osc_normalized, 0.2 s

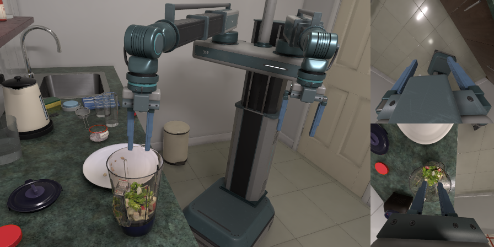R 884 131 1144, 11 2 -99, -73 68 -6, 29. L 501 378 1143, 0 0 -100, 41 -91 0, 80. Camera 1231 541 1471, -70 -55 -44, -64 77 6

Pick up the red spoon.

[-0.117, -0.147, -0.003, -0.062, 0.022, 0.026, 0.19, -0.001, 0.004, 0.000, 0.000, 0.000, 0.000, -1.00]
